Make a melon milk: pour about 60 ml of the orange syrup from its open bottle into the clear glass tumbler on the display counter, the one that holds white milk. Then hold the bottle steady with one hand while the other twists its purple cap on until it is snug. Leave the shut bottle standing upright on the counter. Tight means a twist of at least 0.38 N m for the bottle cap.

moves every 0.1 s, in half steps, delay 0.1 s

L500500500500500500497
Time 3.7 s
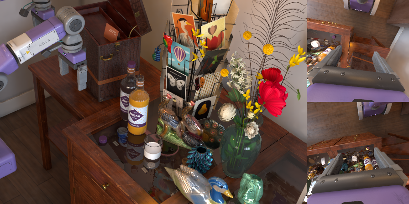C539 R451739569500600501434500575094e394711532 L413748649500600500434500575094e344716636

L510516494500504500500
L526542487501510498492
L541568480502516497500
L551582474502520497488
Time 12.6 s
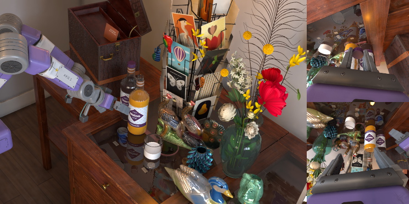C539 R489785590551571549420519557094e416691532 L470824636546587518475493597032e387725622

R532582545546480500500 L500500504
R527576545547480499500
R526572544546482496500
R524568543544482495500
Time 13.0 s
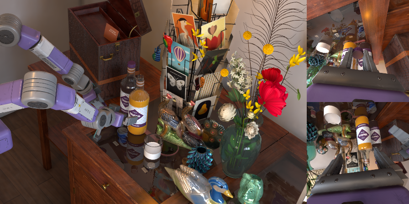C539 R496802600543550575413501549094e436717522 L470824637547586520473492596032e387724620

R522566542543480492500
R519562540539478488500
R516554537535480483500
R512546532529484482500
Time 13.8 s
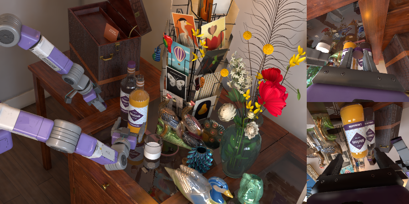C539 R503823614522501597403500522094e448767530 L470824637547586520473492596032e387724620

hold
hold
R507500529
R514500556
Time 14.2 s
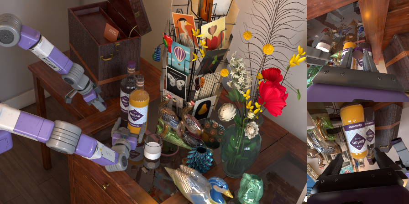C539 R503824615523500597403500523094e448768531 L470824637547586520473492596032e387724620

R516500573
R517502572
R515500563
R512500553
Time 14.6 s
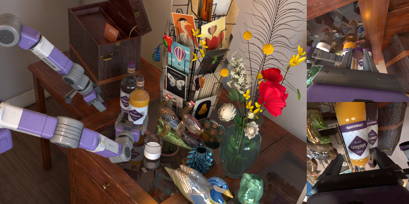C539 R506824628522500597403500522094e449772541 L470824637547586520473492596032e387724620

R511500545
R510500543 L500500500
R509500537
R507500532
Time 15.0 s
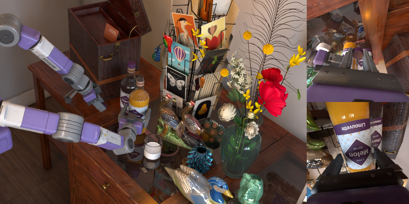C539 R509824639522500597403500522094e448775551 L470824637547586520473492596032e387724620

R506500526
R505500519
hold
hold
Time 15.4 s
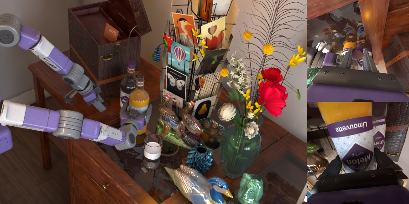C539 R510824645522500597403500522094e447777556 L470824637547586520473492596032e387724620

R500500500
R500500500500500500492
hold
hold
hold
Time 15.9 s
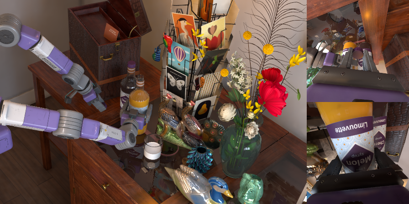C539 R510824645522500597403500522094e447778557 L470824637547586520473492596032e387724620

R500500500500500500492
hold
hold
R500500500500500500492
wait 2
R497486494
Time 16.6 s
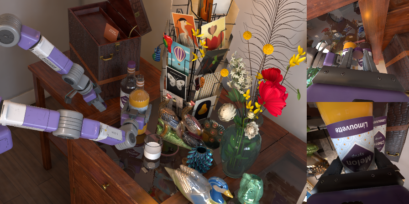C539 R510824645522500597403500522087e447778557 L470824637547586520473492596032e387724620

R493474480
R483460453e515448433
R475448426502502497500e513436408
R470448407498512492500e502424386
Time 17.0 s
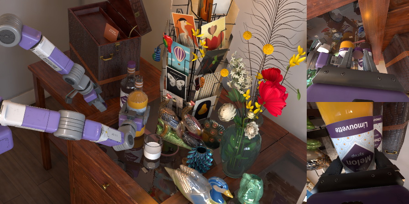C539 R508821638523502597403499523086e449772549 L471824637547586520473492596032e387724620

R467458399491520488500e492428380
R467470396487526486500
R468478395486530485500
R468476395484532484500
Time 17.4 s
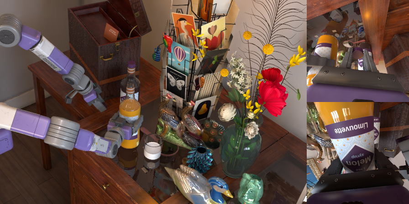C539 R501817616539510591408509539086e447758525 L471824637547586520473492596032e386724620

R472478399482532483500
R493484423482532483500
R517490445482532483500
R530494459482532483500
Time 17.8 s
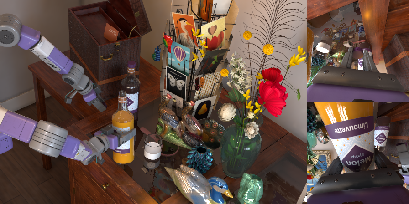C539 R497817596562518577422525557086e440749509 L470824637547586520473492596032e386724620

R531496458480534482500
R529496457479534481500
R528494454479534481500 L500498500499500497500
R529494457479534481500 L514502499502496492500
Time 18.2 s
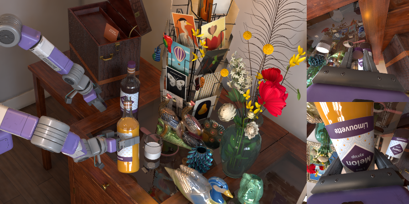C539 R504819586581521555441543569086e441746511 L471824637547586520473492596032e386724620

R532494456479536481500 L531504497505492487500
R532496459479534481500e512518520 L547504494507488479500
R532498459478534483500 L554502494509488475500
R533498461478534483500 L557502493510486474500
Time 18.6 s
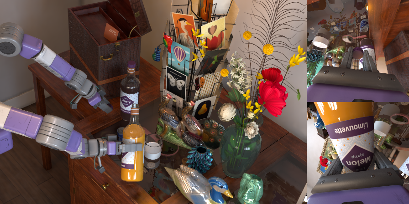C539 R510821576594519529465560572086e444749516 L478825637555579526466492594032e389729612

R535498467478534483500 L558502496509486473500
R535500467477534480500 L556502495508486474500
R535498467477534480500 L550502493508488477500
R533500466476536482500e510552543 L541502493508490482500
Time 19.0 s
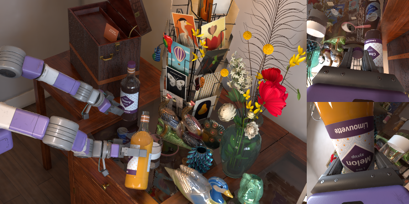C539 R517824568599511502491573567086e447756523 L491826635565566537455494589032e391744599

R529498468475534484500e507550541 L531500494506492485500
R517506473471522491500 L517500498503496490500
R507506479468508496500
R500514479465502501500
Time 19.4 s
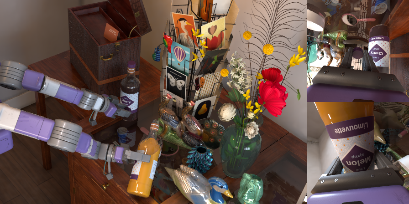C539 R523827562598502481508585553086e448766530 L497826634569559542451495587032e391756596

R498512483467502502500
R498512487473500503500
R496508491478500502500
R497498494485500498500
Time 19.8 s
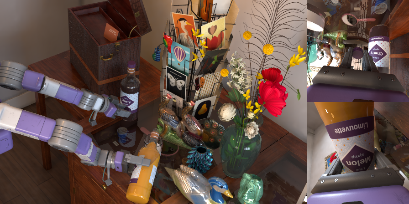C539 R522832559598501480506594535086e448768533 L497827634569559542451495587032e391757595

hold
hold
hold
R499492502496500500500
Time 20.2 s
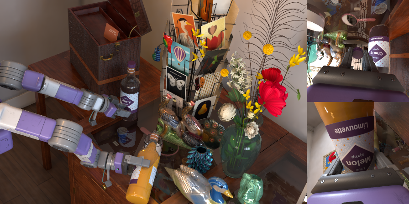C539 R522832558598500480506595531086e448769534 L497827634569559542451495587032e391757596

hold
R498490499 L495496502
R498490499495500497500
hold
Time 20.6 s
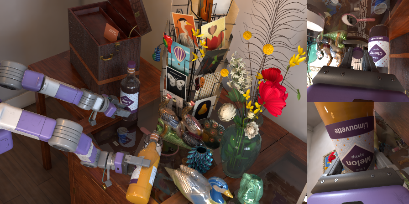C539 R522832558598501480505595531086e448769534 L496826635569559542451495587032e391756595

hold
hold
R497496498489498499500
R497500496481498501500
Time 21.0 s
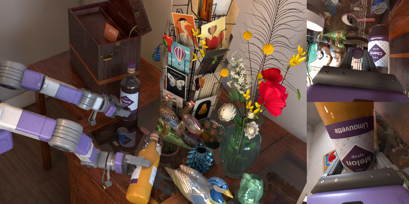C539 R522832558598500481506595530086e448769534 L496826635569559542451495587032e391756595

R497500496481498501500
R497498498484498500500
hold
hold
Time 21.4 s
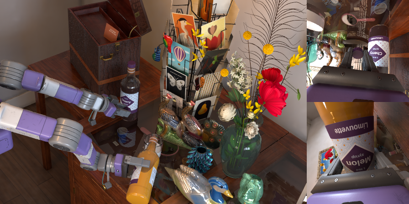C539 R522834558598500483504598520086e448769535 L496826635569559542451495587032e391756595

hold
hold
hold
R497490501
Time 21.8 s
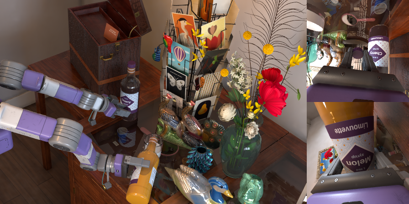C539 R522834558598500482504598520086e448769535 L496826635569559542451495587032e391756595

R496488500
hold
R498490499
hold
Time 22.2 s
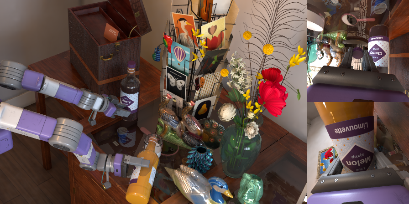C539 R522834558598500482504598520086e448769535 L496826635569559542451495587032e391756595

hold
hold
hold
hold
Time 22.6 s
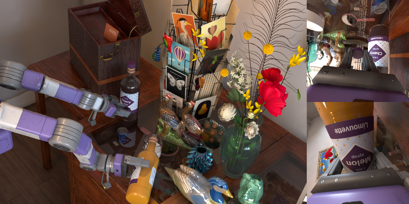C539 R522834558598500482504598520086e448769535 L496826635569559542451495587032e391756595

hold
hold
hold
R498484499491498500500
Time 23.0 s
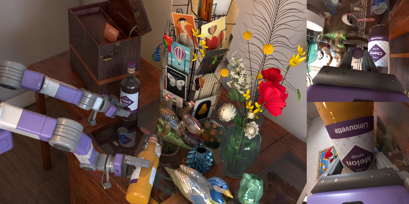C539 R522834558598500482504598520086e448769535 L496826635569559542451495587032e391756595

R498478499486498501500
R498476499487500499500
R497480501491500500500
R498486499494500499500
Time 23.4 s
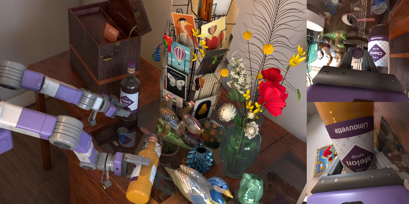C539 R522832558599500483503599514086e449766535 L496826635569559542451495587032e391756595

R500486500494500499500
R498490499
hold
hold
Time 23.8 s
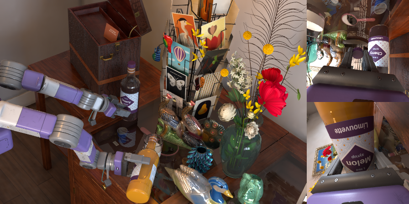C539 R522831557599500483502599512086e449765535 L496826635569559542451495587032e391756595

R498490499
hold
R497488501495500497500
hold
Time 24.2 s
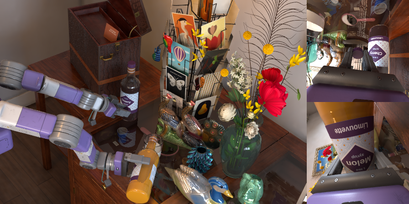C539 R522831557599500483502599512086e449765535 L496826635569559542451495587032e391756595

hold
hold
hold
hold
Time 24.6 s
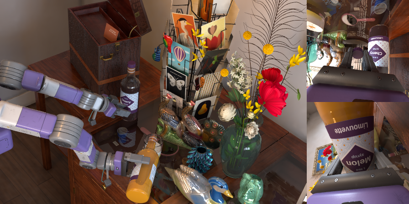C539 R522831557599500483502599512086e449765535 L496826635569559542451495587032e391756595

hold
hold
hold
hold
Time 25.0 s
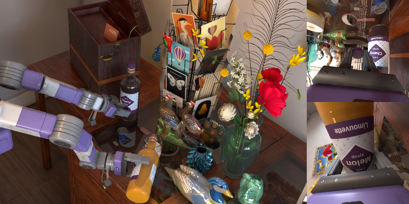C539 R522831557599500483502599512086e449765535 L496826635569559542451495587032e391756595

hold
hold
R498490499
hold
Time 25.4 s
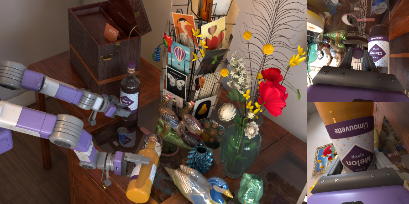C539 R522831557599500483502599512086e449765535 L496826635569559542451495587032e391756595

R498490499496500500500
Re498502495
hold
hold
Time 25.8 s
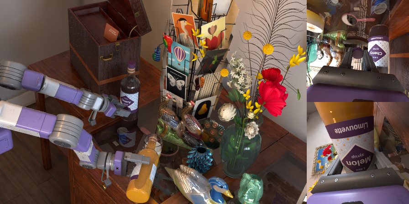C539 R522830557599500483502599511086e449765535 L496826635569559542451495587032e391756595

R499490502
hold
hold
hold
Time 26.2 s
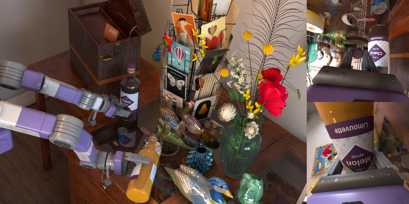C539 R522830557599500483502599511086e449765534 L496826635569559542451495587032e391756595

hold
hold
hold
hold
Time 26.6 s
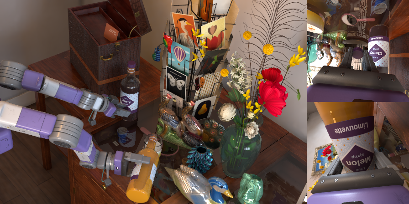C539 R522830557599500483502599511086e449765534 L496826635569559542451495587032e391756595

hold
hold
hold
R498490499494500499500
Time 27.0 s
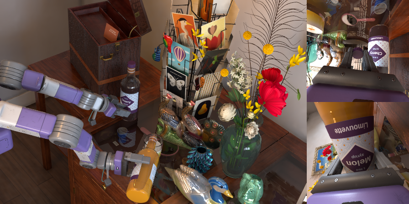C539 R522830557599500483502599511086e449765534 L496826635569559542451495587032e391756595

R498488499
hold
R497490501499500497500
R498494503509502496500
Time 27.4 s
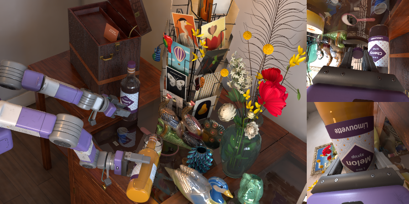C539 R522830557599500483502599510086e449764534 L496826635569559542451495587032e391756595

R500498504519502495500
R499500506525500493500
R499498506523500492500
R499490506523500492500
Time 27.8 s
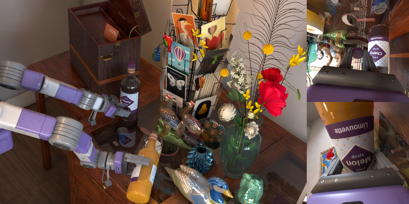C539 R522831558599500483505596527086e449766534 L496826635569559542451495587032e391756595

R500480509522500494500
R501474510516500495500e498496487
R501474510512500495500e499496490
R500482504505500496500e500498496
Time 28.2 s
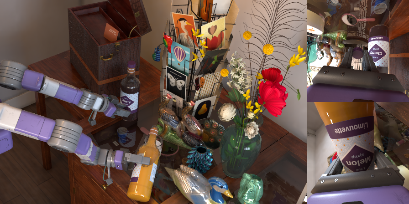C539 R522829560598499482508590543086e448767532 L496826635569559542451495587032e391756595

R498488503e502496501
Re501496503
hold
hold
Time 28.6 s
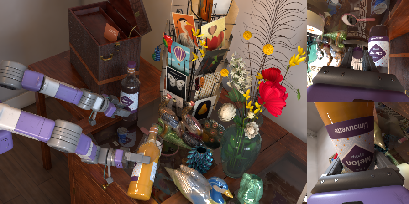C539 R523828561598499483509589545086e448767531 L496826635569559542451495587032e391756595

hold
hold
hold
hold
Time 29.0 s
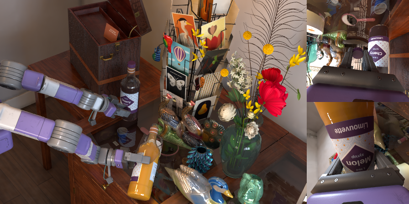C539 R522828561598499483509589545086e448767531 L496826635569559542451495587032e391756595

hold
hold
hold
hold
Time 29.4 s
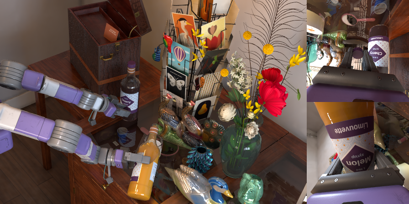C539 R522828561598499483509589545086e448767531 L496826635569559542451495587032e391756595

hold
hold
hold
hold
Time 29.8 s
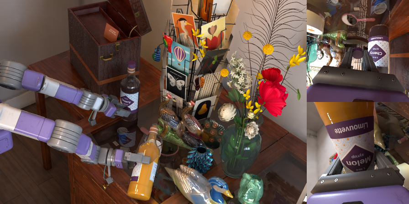C539 R522828561598499483509589545086e448767531 L496826635569559542451495587032e391756595

hold
R491484508511498497500 L481474501488490500500
R481474517525494496500 L462450502476482502500
R475466525535492495500 L448430498466476504500
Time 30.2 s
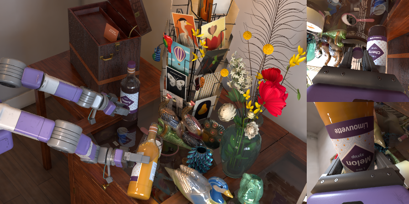C539 R522827562599499484509585551086e448767531 L494823635567561542447500585032e391753595

R472464525540492495500 L440424501461470503500
R473462528542492494500 L436416499457468503500
R473462528542490494500 L435414498456468505500
R470462529542490494500 L432412498455466507500
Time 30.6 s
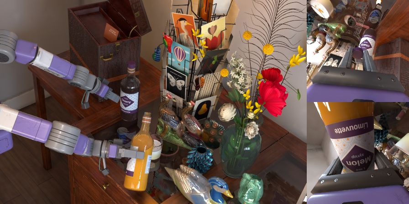C539 R516821567599501490507564576086e447764526 L482807634557574536431521569032e387727598

R468464532542488494500 L434416499456464505500
R464474544540482498500e492506477 L444430501460460505500
R459486553538474498500e491512479 L456444501464454507500
R454492557535470499500e493512484 L462454499466450508500
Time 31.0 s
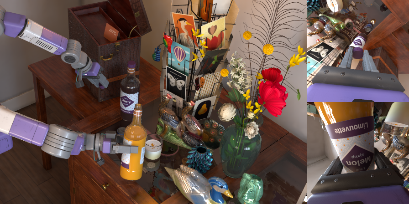C539 R509816576600501501498536593086e446764521 L470791634546585526414535539032e377708607

R453490559535468499500e493510487 L463454500467450509500
R451492562536468502500e494512490 L463456500470450508500
R450490561534466501500e495516497 L463456500468450507500
R443492564521462500500e498504499 L465456496468450507500
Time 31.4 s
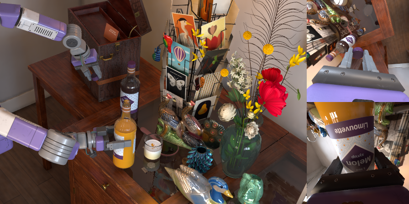C539 R499816588597499524476509597086e444767518 L463781634532593519406533496032e374703610

R437494568509456500500e500494500 L467456497468450507500
R432494572503450499500e503486504 L465456496470450508500
R430494571501450498500e504486509 L465460496470450508500
R429496570498450499500e507480516 L471476498474450510500
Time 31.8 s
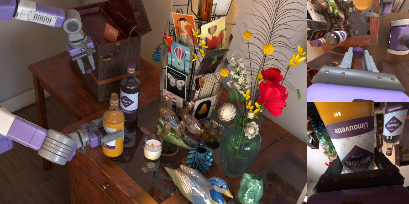C539 R486817602584497555445501584086e444766517 L456772633522597507414522455032e371700613

R429496570500450500500e509482521 L478492499480450512500
R427496569501450498500e510484524 L482502499484452512500
R425496568501452498500e509490528 L485502498485456510500
R427496564499454497500e509494533 L486502497488462509500
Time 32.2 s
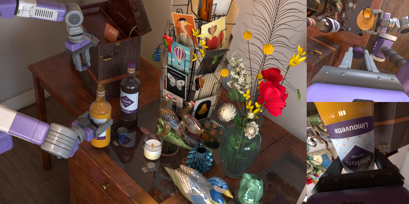C539 R471818617558498581419501558086e446762521 L452770633513599498435507425032e372701614

R429500565500458500500e511498538 L488506498491470508500
R435502562501468498500e509514544 L494512499495484504500
R444504555501480498500e506526542 L497516501
R458510543500488500500e503530536 L498520499
